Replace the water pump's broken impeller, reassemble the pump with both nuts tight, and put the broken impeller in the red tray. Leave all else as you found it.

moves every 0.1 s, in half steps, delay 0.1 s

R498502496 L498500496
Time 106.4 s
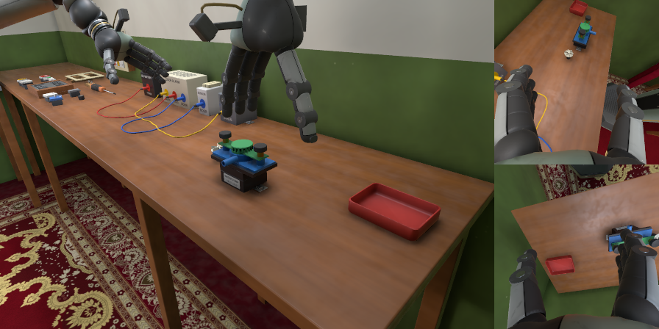C526 R506534356499600499444500583126t500425645i523574647m500574647r477574647e494442284 L433535453563560450444490418126t500576645i523426647m500426647r477426647e321506455

B502505500
B508516500
L496504500 B515530500
B520540500
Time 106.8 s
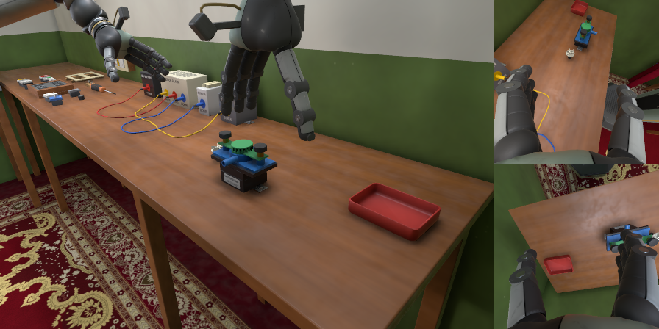C526 R505534359499600500444500583126t500425645i523574647m500574647r477574647e494442287 L432534456563560451444490418126t500576645i523426647m500426647r477426647e320506458

B522545500
B521542500
B516532500
B509517500
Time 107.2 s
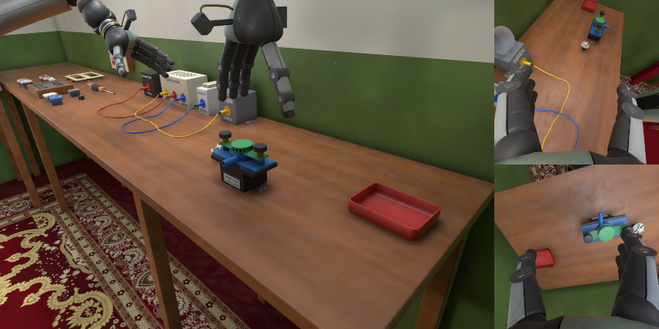C526 R502534382499600499444501583126t500425645i523574647m500574647r477574647e491443307 L429536480563559450444489418126t500576645i523426647m500426647r477426647e317506478

hold
hold
hold
hold
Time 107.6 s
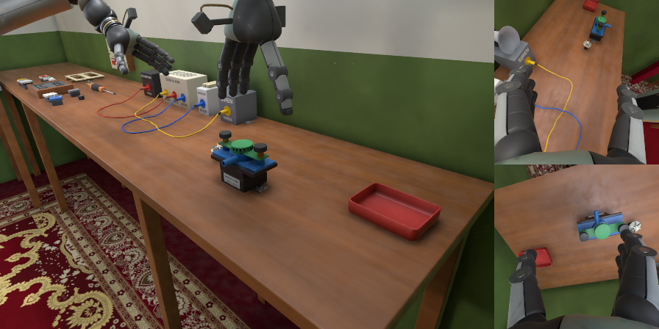C526 R502534383499600499444500583126t500425645i523574647m500574647r477574647e491443311 L429535480563560450444490418126t500576645i523426647m500426647r477426647e317506483

hold
hold
hold
hold
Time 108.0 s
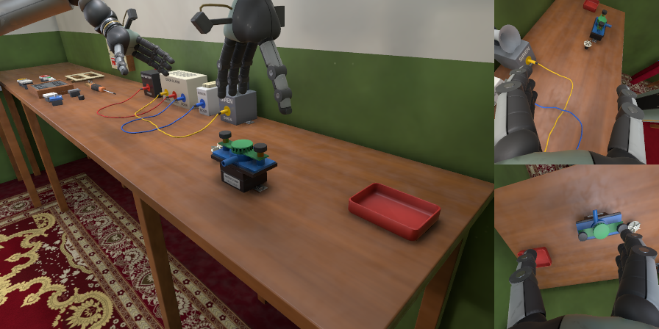C526 R502534384499600499444500583126t500425645i523574647m500574647r477574647e491442312 L429536481563559450444490418126t500576645i523426647m500426647r477426647e317506483

hold
hold
Ri500502499r500502499
Ri500510496r500510496
Ri500517491r500517491
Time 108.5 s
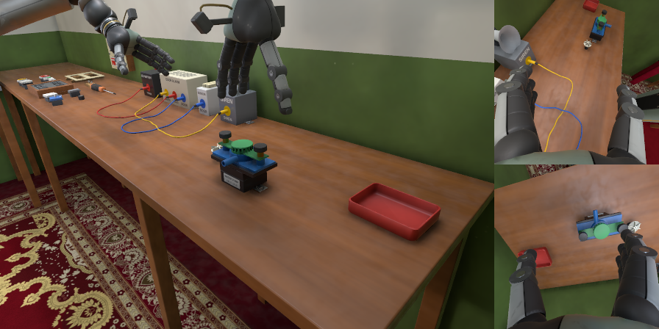C526 R502534384499600499444500583126t500425645i523574647m500574647r477574647e490442312 L429535481563560450444490418126t500576645i523426647m500426647r477426647e317506483

Ri500515492r500515492
Ri500516490r500516490
Ri500515489r500515489
hold
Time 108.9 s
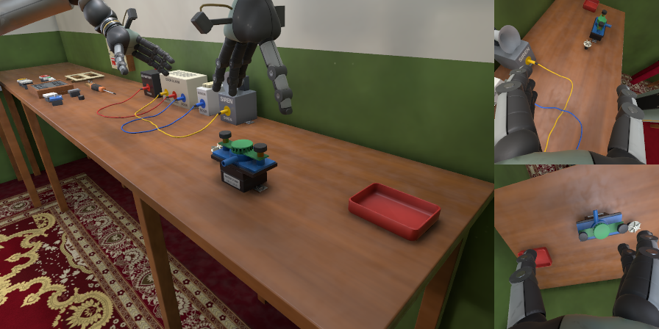C526 R502534384499600499444500583126t500424645i523595636m500574647r477595636e490442312 L429535481563560450444490418126t500576645i523426647m500426647r477426647e317506483

hold
Ri500504497r500504497
R500506500502504499500t500504500i500503497m500497500r500503497
R501516502503508501500t500507500i500502498m500493500r500502498
R502526506505514502500t500510500m500491500
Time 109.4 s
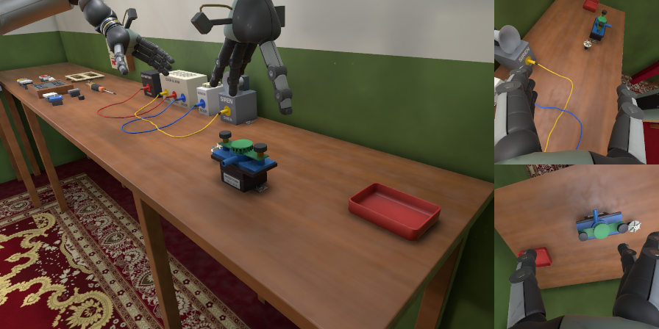C526 R502534384499600500445500583126t500425645i523602630m500573647r477602630e491443312 L429535481563560450444490418126t500576645i523426647m500426647r477426647e317506483

R503536512508520503500t500510500m500490500
R504540514510524502500t500509500m500490500
R504540514510524502500t500508500m500489500
R502534510508520503500t500506499m500489499
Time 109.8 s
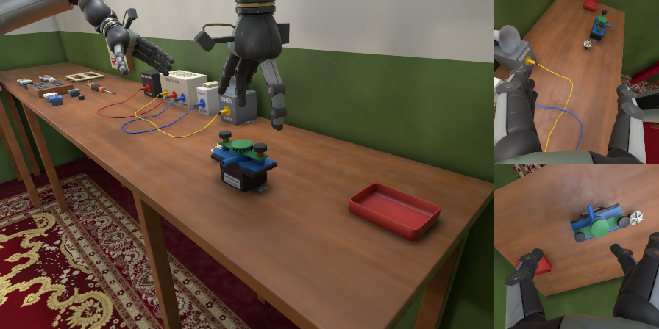C526 R502541387498600504457495590106t500437646i523602629m500561647r477602629e495448311 L429535481563560450444490418126t500576645i523426647m500426647r477426647e317506483

R502526506505514502500t500506499m500489499
R501516502503508501500t500506500m500489500
R499506498503502501500t500507500m500489500
Rt500508500m500489500
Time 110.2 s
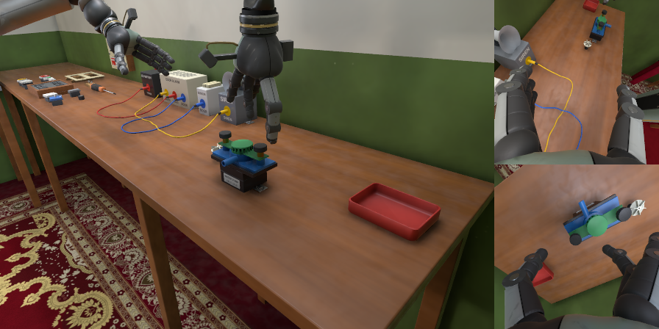C526 R503547389497600508468491594086t500444645i523602629m500547646r477602629e497453311 L429535481563560450444490418126t500576645i523426647m500426647r477426647e317506483

Rt500509500m500489500
Rt500509499m500489500
Rt500509499m500488500
Rt500509500m500494500
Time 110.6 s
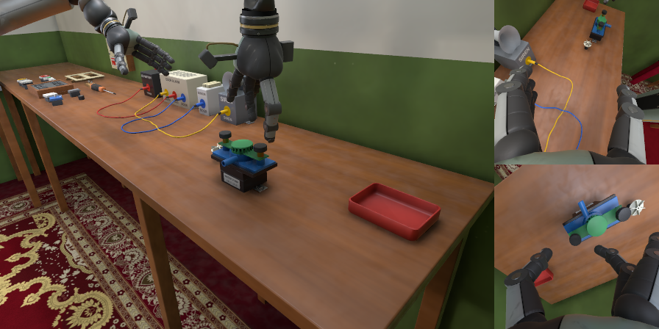C526 R503547389497600509468490594064t500452645i523602629m500534646r477602629e498453310 L429535481563560450444490418126t500576645i523426647m500426647r477426647e317506483

R500502496t500509500m500495500
Rt500510500m500496500
Rt500511500
Rt500512500
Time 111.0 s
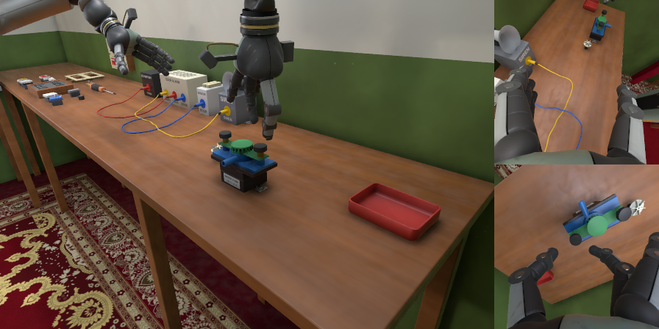C526 R503547389497600509468490594047t500462645i523602629m500527646r477602629e498453310 L429535481563560450444490418126t500576645i523426647m500426647r477426647e317506483

Rt500508498i500498502m500486496r500498502
Rt500501500i500501500m500499500r500501500
R499506498t500501501m500502501
R497518499t500502501
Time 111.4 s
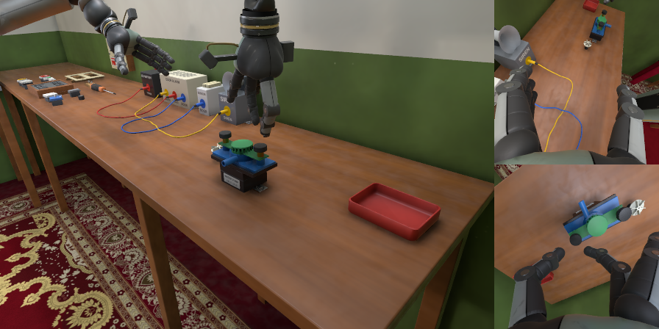C526 R503547389496600509468490594028t500472644i523602630m500518645r477602630e498453310 L429535481563560450444490418126t500576645i523426647m500426647r477426647e317506483

R498532501
R498540501e506512515
R498540501t500502500m500498500
R497534499t500505500m500495500
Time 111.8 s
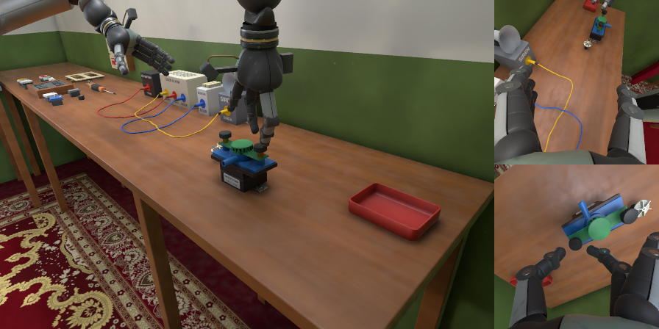C526 R503553389496600509468490594033t500473645i523602630m500524647r477602630e499455312 L429535481563560450444490418126t500576645i523426647m500426647r477426647e317506483

R499526498t500505500m500495500
R500516496t500505500m500495500
Rt500505500m500495500
Rt500501500m500499500
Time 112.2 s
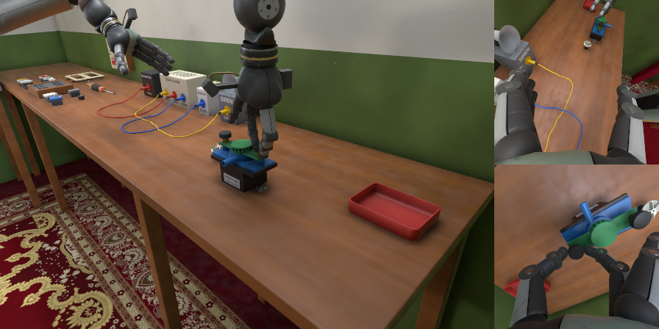C526 R502558389496600509468490594024t500478645i523602630m500519647r477602630e500458313 L429535481563560450444490418126t500576645i523426647m500426647r477426647e317506483

Rt500505498i500499500m500490496r500499500
Rt500511496i500496503m500482493r500496503
Rt500515494i500494505m500477490r500494505
R499500498499490498500i500494505r500494505
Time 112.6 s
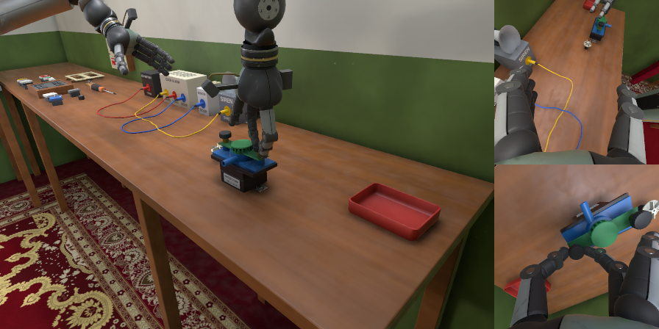C526 R502558389496600509468490594020t500480645i523597634m500517646r477597634e500458313 L429535481563560450444490418126t500576645i523426647m500426647r477426647e317506483

R499500498499452498500i500496503m500477490r500496503
R502500499499412498500i500497502r500497502
R502500499500394500500i500497502r500497502e495494519
R502500499500392500500i500497502r500497502
